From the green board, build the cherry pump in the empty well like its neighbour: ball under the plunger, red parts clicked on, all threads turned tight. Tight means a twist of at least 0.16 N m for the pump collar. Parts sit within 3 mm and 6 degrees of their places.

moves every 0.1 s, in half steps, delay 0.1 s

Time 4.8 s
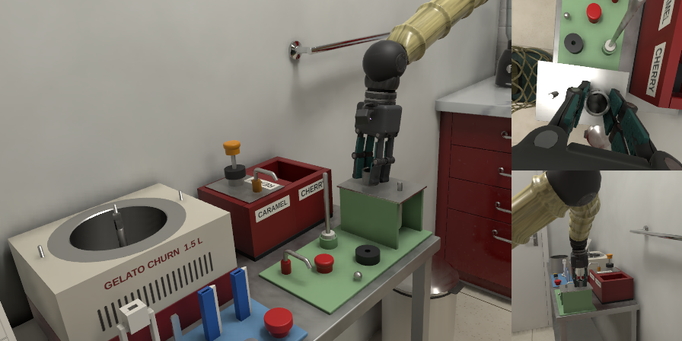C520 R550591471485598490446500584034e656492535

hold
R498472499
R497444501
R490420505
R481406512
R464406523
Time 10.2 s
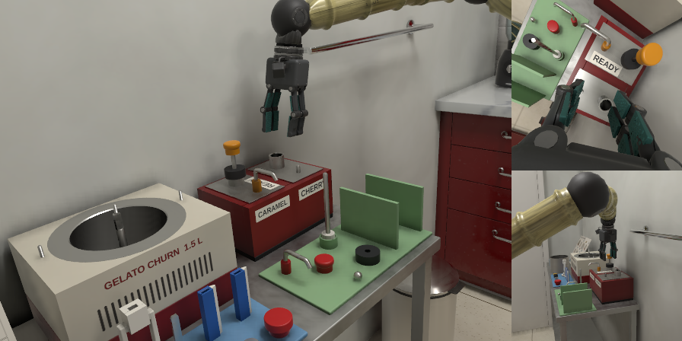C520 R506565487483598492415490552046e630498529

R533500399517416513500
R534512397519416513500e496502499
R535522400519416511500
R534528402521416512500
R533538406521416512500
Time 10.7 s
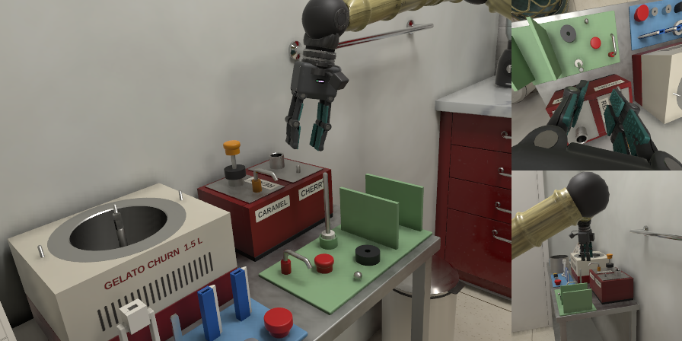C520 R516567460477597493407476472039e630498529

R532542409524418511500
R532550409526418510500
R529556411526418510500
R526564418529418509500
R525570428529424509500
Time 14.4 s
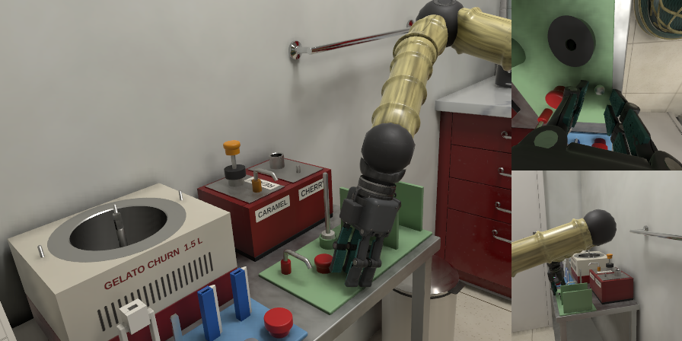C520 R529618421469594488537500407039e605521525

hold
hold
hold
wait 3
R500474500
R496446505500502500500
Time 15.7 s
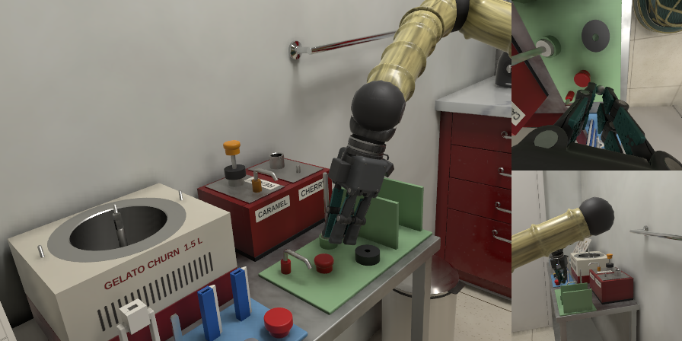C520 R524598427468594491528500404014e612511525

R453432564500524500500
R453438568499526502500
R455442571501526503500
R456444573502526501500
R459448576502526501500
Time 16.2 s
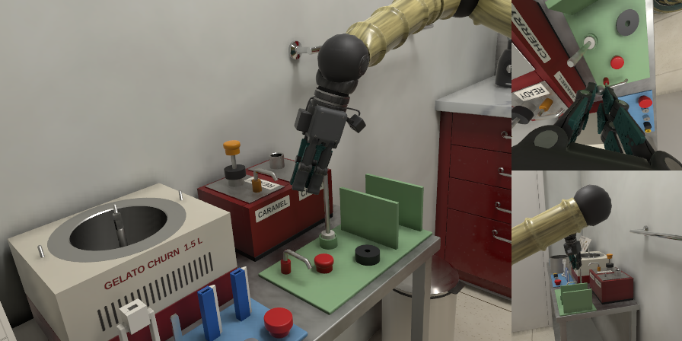C520 R511580445466594498505500400014e619504526

R462454584499526502500
R469458589501524503500
R480468595502524501500
R489482598502526501500
R495500600501526503500
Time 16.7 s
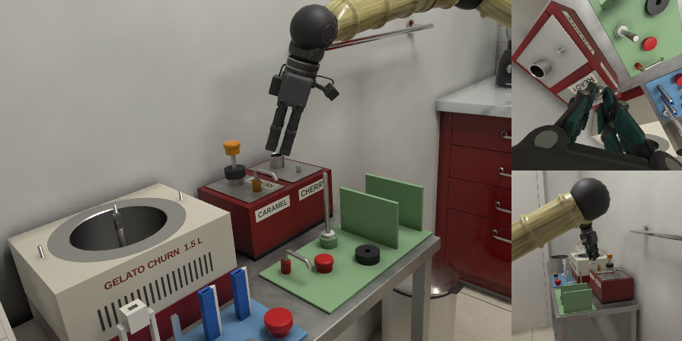C520 R502568469467594506481500402014e624500527

R497516599501522503500
R492530595500518500500
R487536587500514500500
R482536570
R485532552502502501500
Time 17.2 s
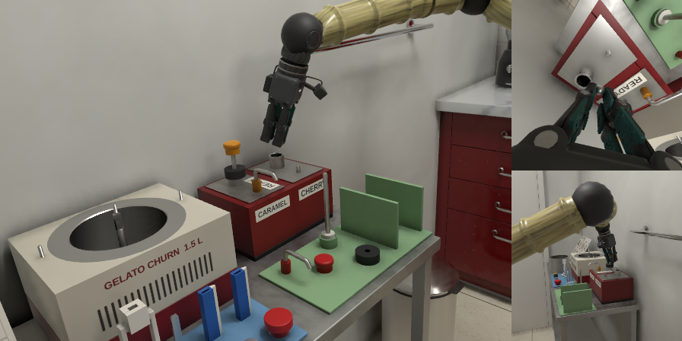C520 R500573496468594512463499407014e630505533

R491528529
R497522509
R500512500
hold
hold
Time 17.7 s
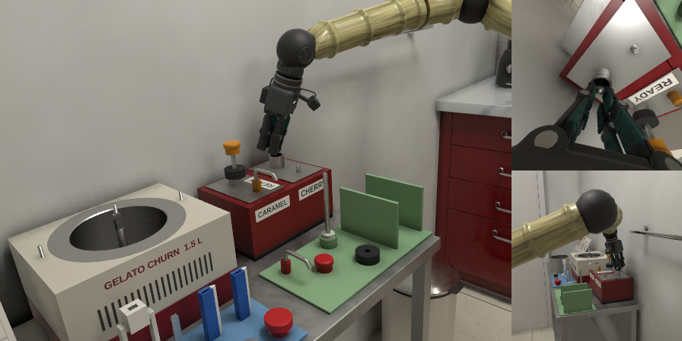C520 R498580503468594513462500408014e629509535

hold
hold
R500500500500500500516
hold
hold
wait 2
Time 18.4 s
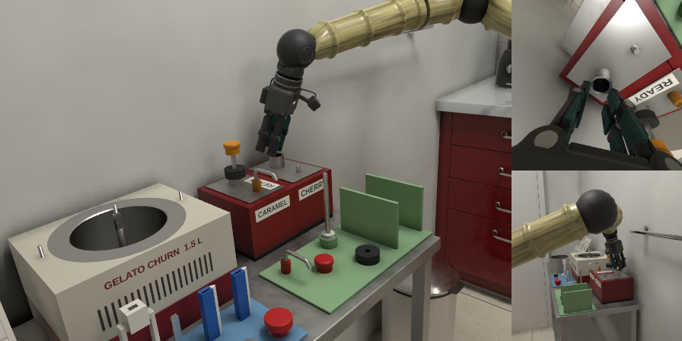C520 R498580503468594513462500408030e629509535

hold
hold
hold
R503490493
R506482483
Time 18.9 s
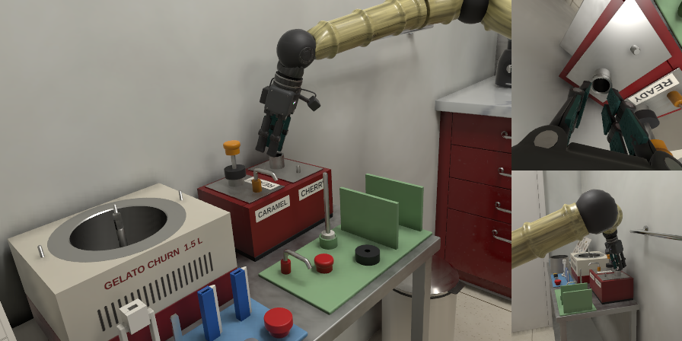C520 R498580503468594513462500408030e629509535

R520478458500496500500
R531480433501492498509
R540480417501488498500
R541482408501486498500e508484496
R542484409498486499500e506486496
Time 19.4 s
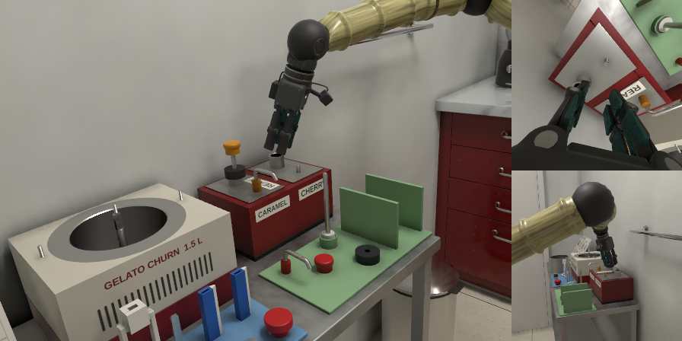C520 R504575490467594512467500406039e632504533

R545486408499486497500
R545486408499484497500
R540490410499486497500
R534496425499490497500
R529502440
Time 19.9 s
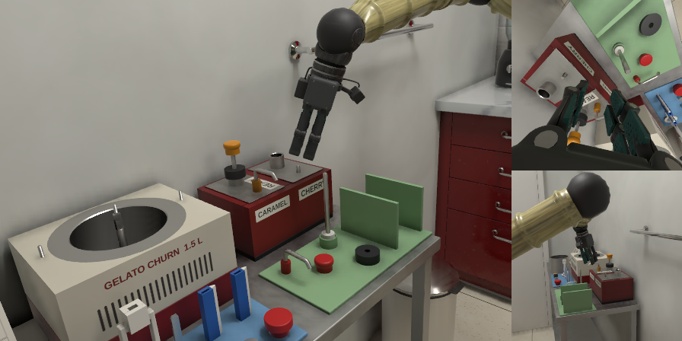C520 R516571465467594507480500402039e632498530

R518508462498498499500
R507512481
R502510494
hold
R500500500
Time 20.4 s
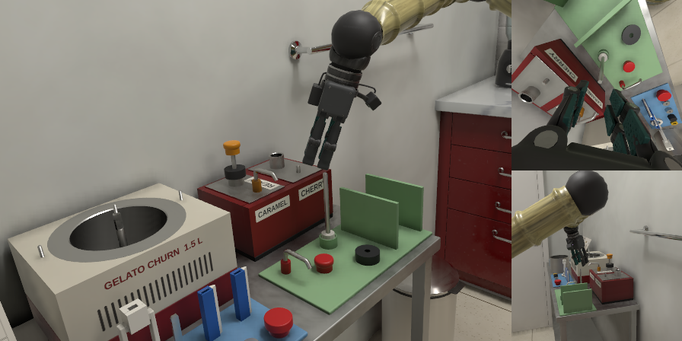C520 R520573456467594506482500402039e631497528

hold
hold
R500522500
R499544502
R499550502
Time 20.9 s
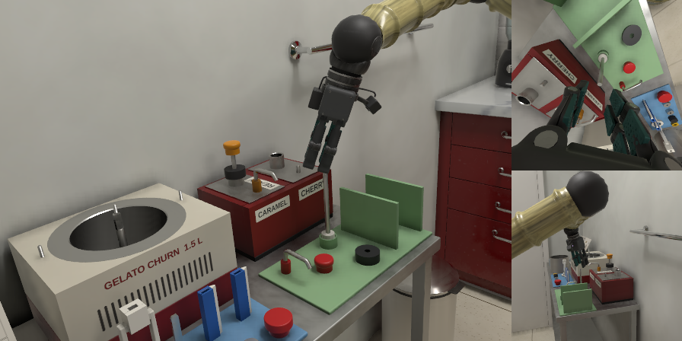C520 R521576456467594506482500402039e630498529

R500542500
R501530498
R500520500
R500510500
hold
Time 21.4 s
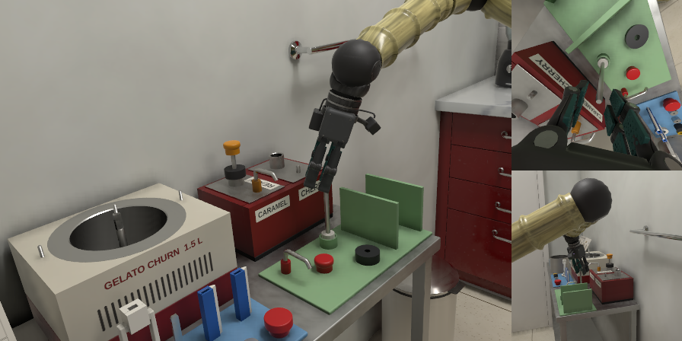C520 R520585456467594506482500402039e628502530

hold
hold
hold
R500500500500500500461
hold
hold
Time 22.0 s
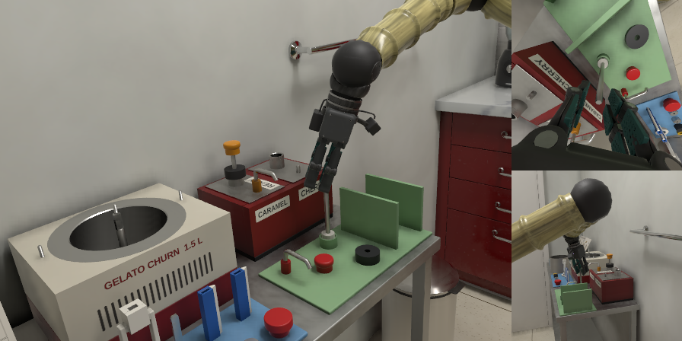C520 R520585456467594506482500402025e628502530

hold
hold
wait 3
R500476500
R500448500
R499422504
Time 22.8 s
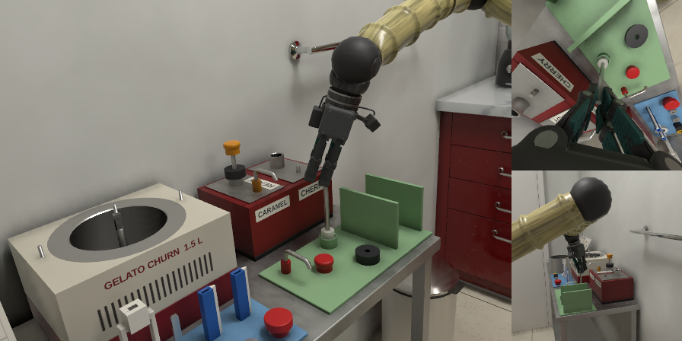C520 R520582456467594506482500402009e628501530

R494408511500504500500
R489406524500508500500e520472492
R483412534502510501500
R476422549502510501500
R469428561500510500500
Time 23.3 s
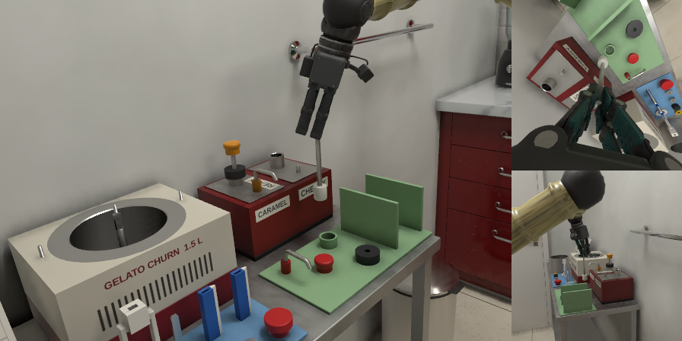C520 R517558463468594508476500403009e634493528

R466440568500510500500
R463450576502512501500
R460462579501512503500
R459470583501510503500
R460480583502510501500
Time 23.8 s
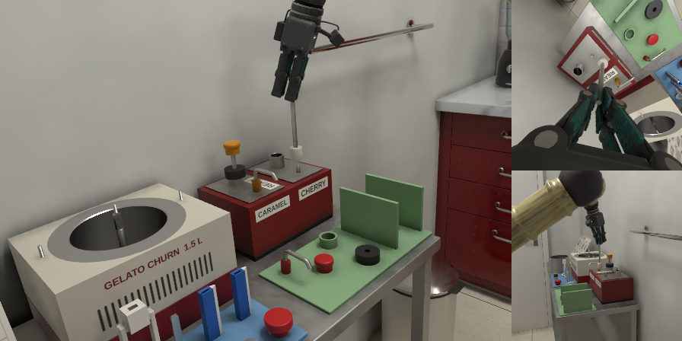C520 R507543483469594511467500406009e635491527

R462488580502508501500
R466498568502506501500
R473506554
R484512532
R493514514
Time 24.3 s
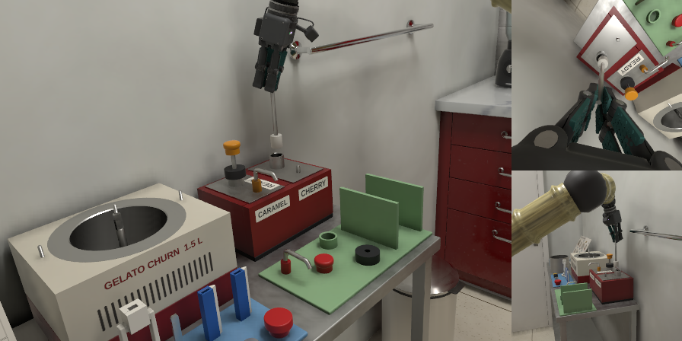C520 R498542502469594513462500408009e632495528

R499510504
hold
hold
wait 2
R500506500498500499500
R501516498
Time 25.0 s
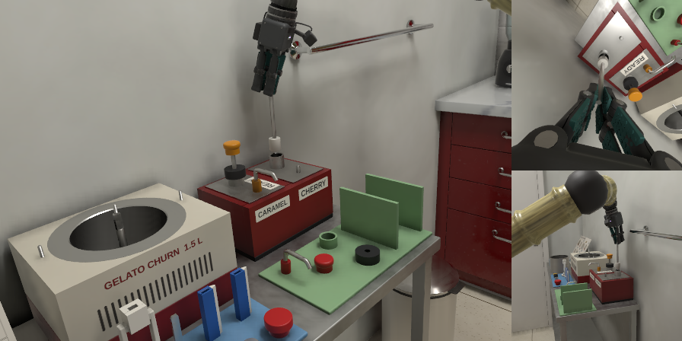C520 R498544503469594513462500408009e631496528

R500522500
R500526500
R501538498
R501552498
R500562500
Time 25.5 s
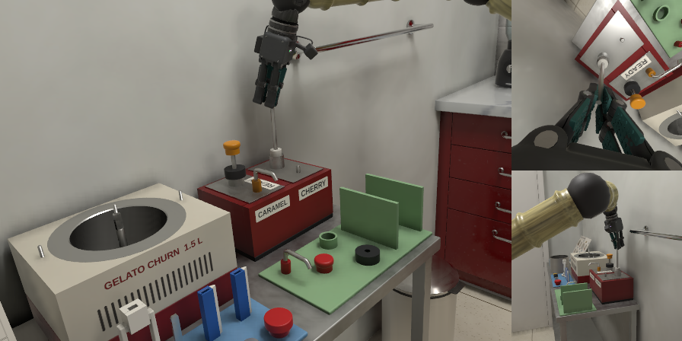C520 R498553503469594513462500408009e631499530

R498566499
R501568498
R501562498
R501544498
R501530498
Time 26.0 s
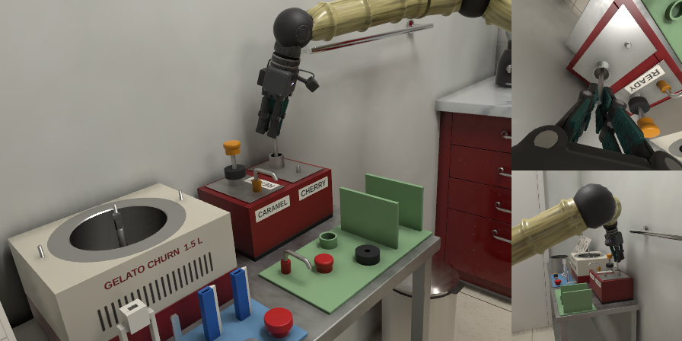C520 R498571503469594512462500408009e630506533

R500522500
R500518500
R500508500
hold
hold
R501502498500500500521
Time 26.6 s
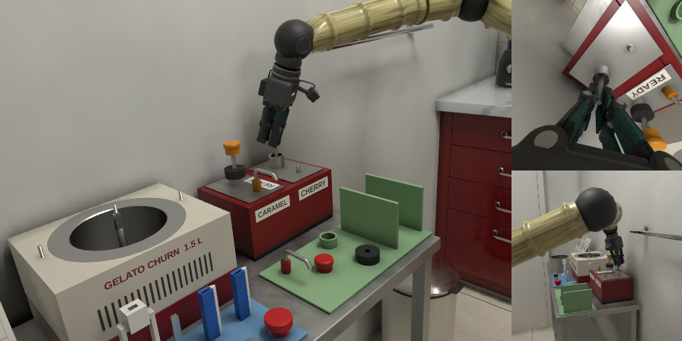C520 R498575503469594513462500408009e629508534

hold
R500502500
hold
hold
hold
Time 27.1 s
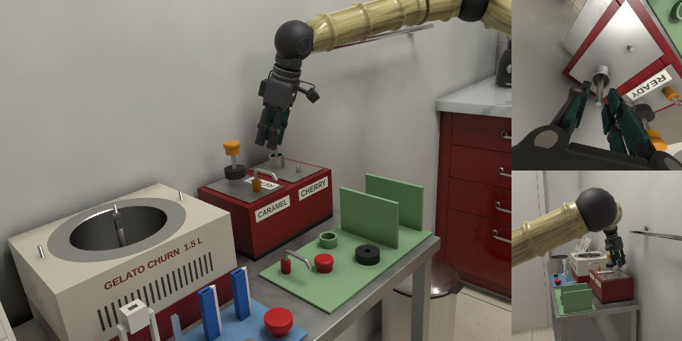C520 R498576503469594513462500408030e629508534

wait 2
R501472498
R501442496
R507422488498508499500
R515422476492518499500
R531448452486534497500
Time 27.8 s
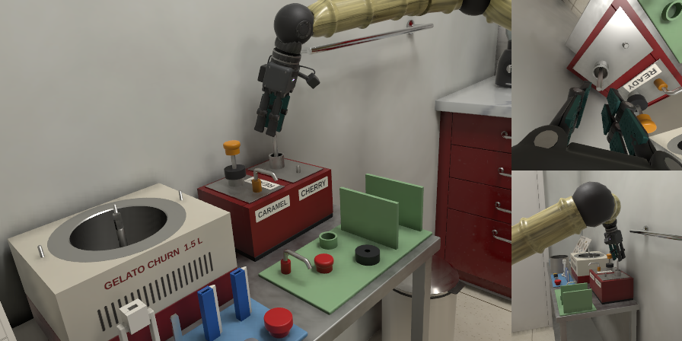C520 R498565502470594513459499409030e630503532

R546484428482552497538
R552516419480564497500
R552536417478570496500
R552550419477572494500
R553558421478574492500
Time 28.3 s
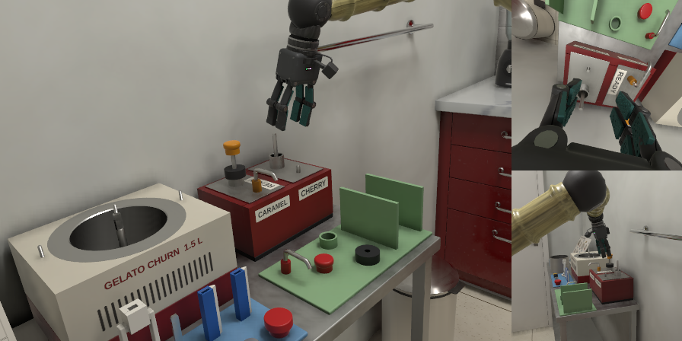C520 R510562484477597510421487441068e633494528

R549562425481574493500
R549564426481574493500
R546566428484574492500
R545568429486574491500
R545570429487574489500
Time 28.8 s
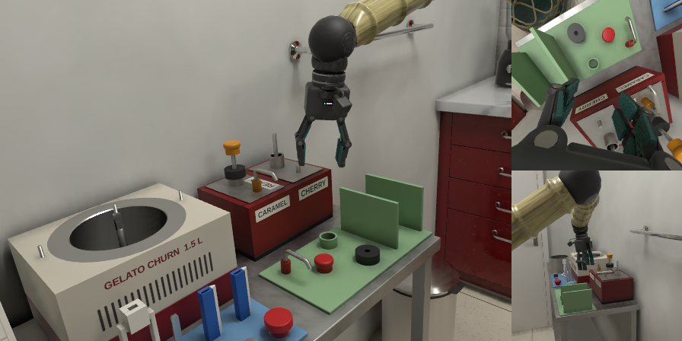C520 R524579463489599505401488510068e629489522

R545572431489572489500
R543572435491562490500
R540570438495550492500
R534562449498530495500e466494470
R525552460498512499500e473500479
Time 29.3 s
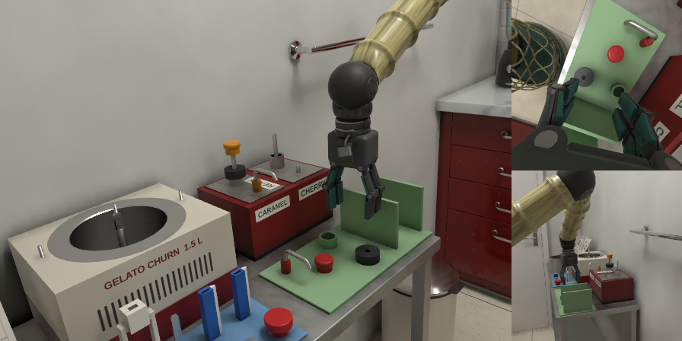C520 R536599445500600501425499566068e619486513

R517538477e481506489
R508526490
R501514496
R501504498
hold
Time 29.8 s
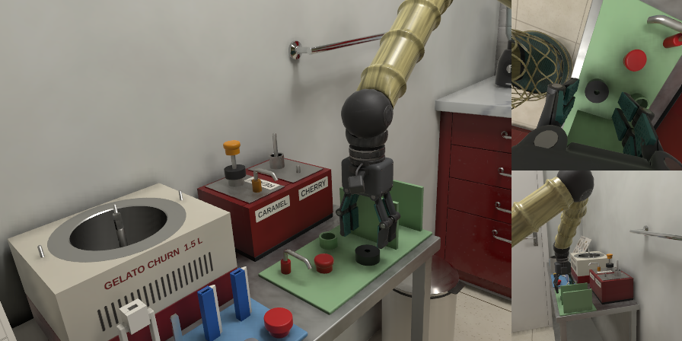C520 R540608439500600500429500570068e614486510

hold
hold
R498520499
R500540500
R500544500
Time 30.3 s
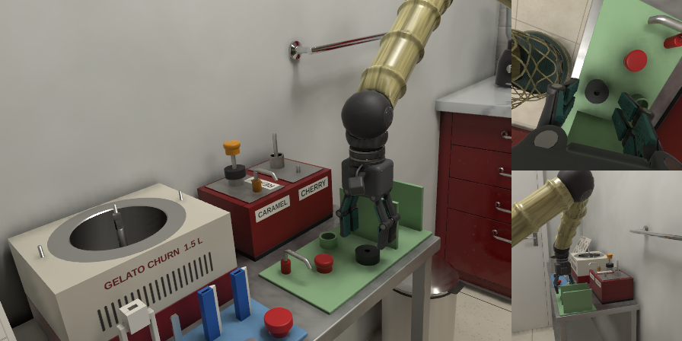C520 R540610439500600500429500570068e613487510

R500538500500500500500
R500526500
R500516500
R501508498
hold
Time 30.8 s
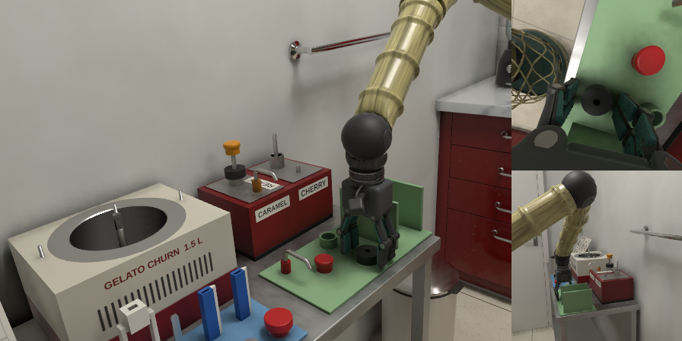C520 R540619439500600500429500570068e609491509

hold
hold
R500500500500500500471
hold
hold
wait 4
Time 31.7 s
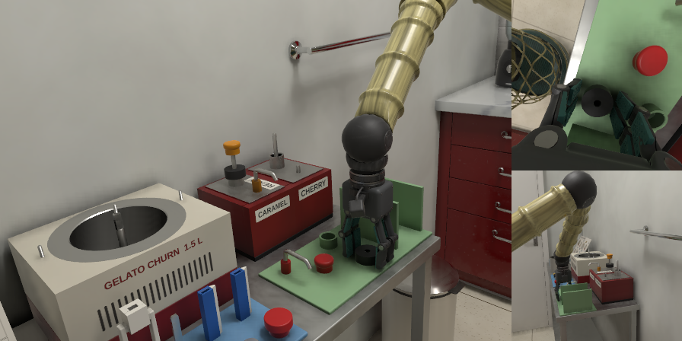C520 R540619439500600500429500570050e609491509

hold
hold
R498500499500500500491
hold
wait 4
R500474500
